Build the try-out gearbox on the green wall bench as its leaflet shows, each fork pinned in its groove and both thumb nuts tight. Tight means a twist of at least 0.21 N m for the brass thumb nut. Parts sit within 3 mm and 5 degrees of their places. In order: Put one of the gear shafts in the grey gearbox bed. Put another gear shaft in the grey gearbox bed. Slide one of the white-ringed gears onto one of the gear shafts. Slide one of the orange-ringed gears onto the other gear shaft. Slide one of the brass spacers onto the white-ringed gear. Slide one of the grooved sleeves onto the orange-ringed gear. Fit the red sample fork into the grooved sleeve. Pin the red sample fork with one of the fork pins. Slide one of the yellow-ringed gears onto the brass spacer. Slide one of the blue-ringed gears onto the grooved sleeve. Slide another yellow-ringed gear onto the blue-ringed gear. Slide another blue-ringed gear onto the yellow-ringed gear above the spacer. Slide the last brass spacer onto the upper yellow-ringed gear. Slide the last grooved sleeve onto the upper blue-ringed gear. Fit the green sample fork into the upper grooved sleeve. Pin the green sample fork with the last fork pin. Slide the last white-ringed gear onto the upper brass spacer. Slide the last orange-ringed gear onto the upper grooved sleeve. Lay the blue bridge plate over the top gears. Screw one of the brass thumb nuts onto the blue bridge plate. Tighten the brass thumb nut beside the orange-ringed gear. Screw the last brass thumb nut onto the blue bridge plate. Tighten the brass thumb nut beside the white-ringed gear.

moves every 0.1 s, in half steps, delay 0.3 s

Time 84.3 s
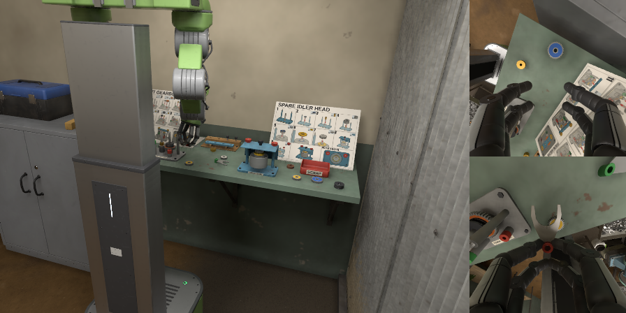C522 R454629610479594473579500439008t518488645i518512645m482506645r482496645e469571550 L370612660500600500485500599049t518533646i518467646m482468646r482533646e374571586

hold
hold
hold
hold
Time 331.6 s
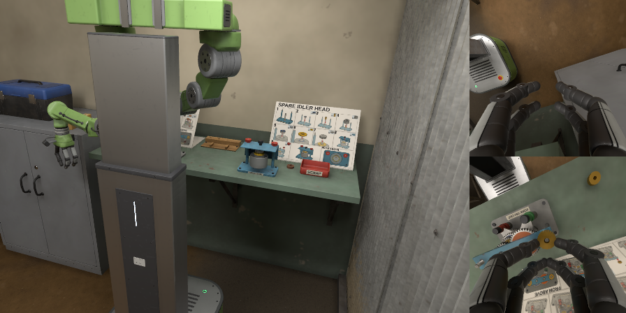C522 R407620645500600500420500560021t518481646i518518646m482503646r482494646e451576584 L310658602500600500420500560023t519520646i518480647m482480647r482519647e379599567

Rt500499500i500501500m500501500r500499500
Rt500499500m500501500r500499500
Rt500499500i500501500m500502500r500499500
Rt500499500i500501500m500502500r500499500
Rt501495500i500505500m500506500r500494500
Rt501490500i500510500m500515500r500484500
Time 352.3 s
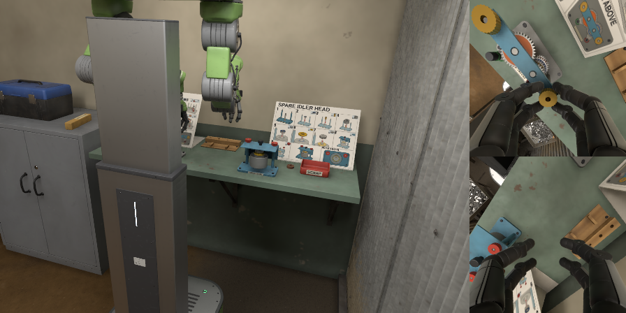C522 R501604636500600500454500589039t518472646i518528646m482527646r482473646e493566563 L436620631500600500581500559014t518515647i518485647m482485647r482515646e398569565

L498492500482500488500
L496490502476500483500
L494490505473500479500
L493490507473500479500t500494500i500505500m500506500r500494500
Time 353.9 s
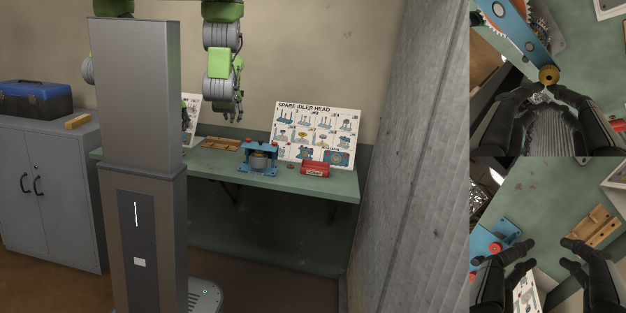C522 R503604635500600500455500589039t518472646i518528646m482527646r482473646e493566563 L440617623521593470581500559000t518504646i518490645m482495646r482507646e399566570

L500498554i500516493
L527496545m500517491
L548496529
L553498506t501492496i500512495m500514493r500486494
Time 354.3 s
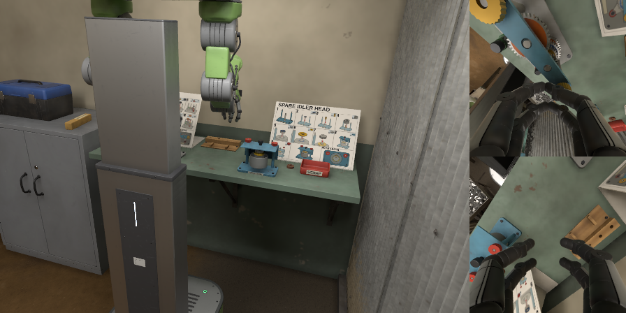C522 R500604636500600500454500589039t518472646i518528646m482527646r482473646e493566564 L432617630523592469581500559000t518501645i518490645m482496645r482507645e399564575

L550502482t501500500i500501500m500503499r500497499
L534502462t500501500i500499500m500501499r500499499
L508504445
L483506440t500497498
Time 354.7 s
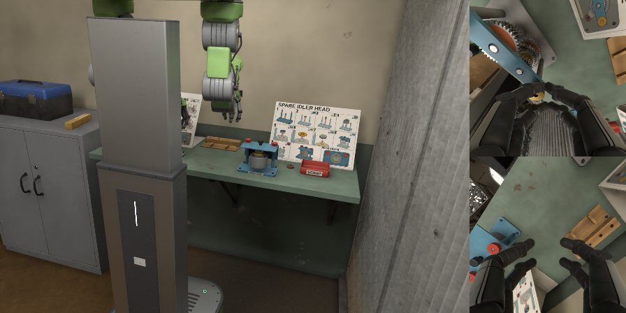C522 R501604636500600500454500589039t518472646i518528646m482527646r482473646e493566563 L442617634521593470581500559000t518503646i518492644m482496646r482507646e402565580

L463510444i500492504
L445512464
L436514489t500495498i500491504
L448504520t501491496i500504498m500509496r500491496
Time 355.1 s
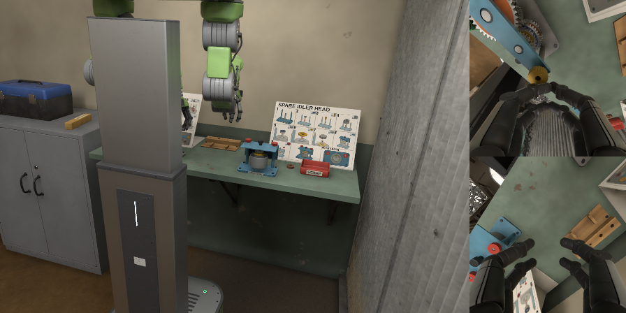C522 R502604636500600500455500589039t518472646i518528646m482527646r482473646e493566563 L443616626522593470581499558000t518508647i518498641m482495646r482508645e401566574

L469500544t501490495i500514494m500516492r500484492
L500496552t501490495i500516493m500518491r500482492
L526496547m500517491r500483492
L542498529t500490495
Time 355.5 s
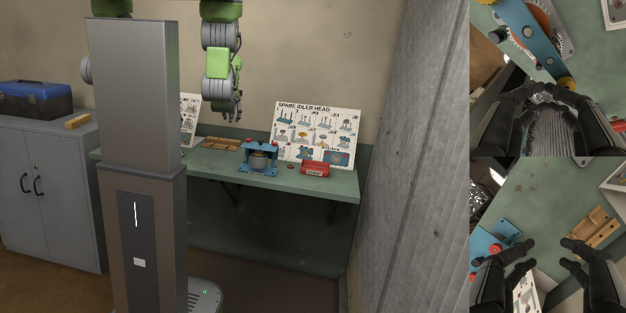C522 R500604636500600500454500589039t518472646i518528646m482527646r482473646e493566564 L431618627523593470581500559000t518502645i518490644m482496645r482507645e398564571

L551500508e516502520
L549502484t500496498i500506498m500508496r500492496
L538502459t500501500i500499500m500501499r500499499
L525504451i500497501
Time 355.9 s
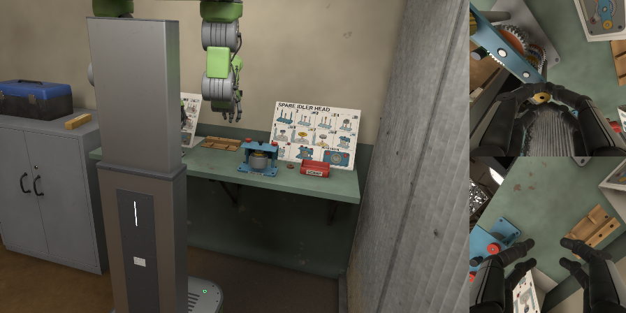C522 R501604636500600500454500589039t518472646i518528646m482527646r482473646e493566563 L439618635521593470581501559000t518501645i518490644m482496645r482507645e402564580

L510508461i500494502
Lt500496498m500502499
Li500493503
hold
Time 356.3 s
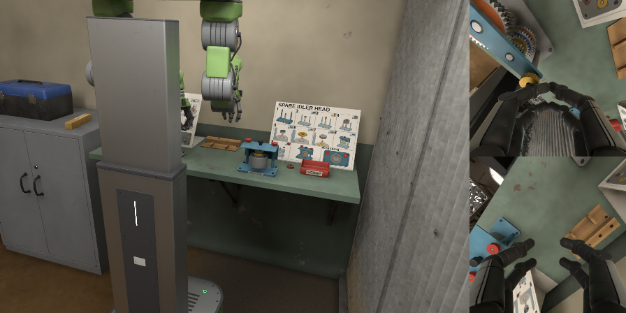C522 R501604636500600500454500589039t518472646i518528646m482527646r482473646e493566563 L445617630521593470581500558000t518507647i518496642m482495645r482508645e402565577

Lt500497499i500494503
L485506492
L471504475
L456502467i500492503m500503499
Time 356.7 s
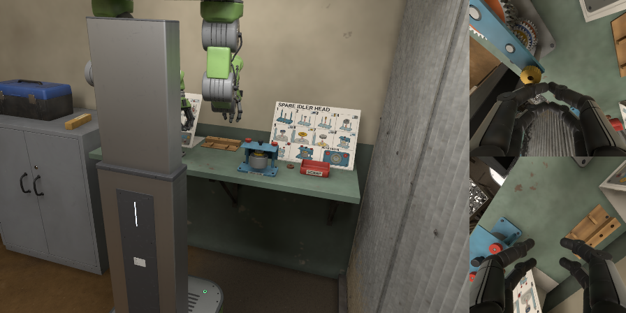C522 R501604636500600500454500589039t518472646i518528646m482527646r482473646e493566563 L446617628522593470581500559000t518506646i518494642m482494645r482508645e402565576

L447508464t500497498
L443510478
L446504504t501495498i500501500m500506498r500494498
L457500529t501490496i500510496m500513494r500487495
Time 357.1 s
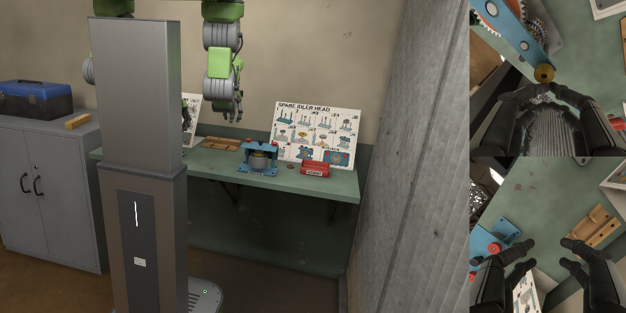C522 R502604636500600500454500589039t518472646i518528646m482527646r482473646e493566563 L441617624522593470581500559000t518506646i518493643m482495645r482508645e400565572

L481496546t501489495i500516493m500518491r500482492
L506494550
L527496541t500490495
L539498524
